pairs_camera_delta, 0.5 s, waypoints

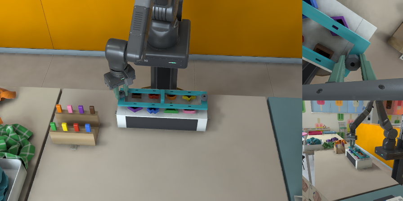R -117 -25 1382, 1 67 74, -84 41 -36, 27. Base. Camera 1125, 0 -67 -74

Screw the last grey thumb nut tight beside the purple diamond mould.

position x=+0 y=-1 z=+1 rotation rx=+0.1 ry=+1.4 rz=+1.5 grip=+15 | base forward=+0 left=+0 turn_left=+0.0
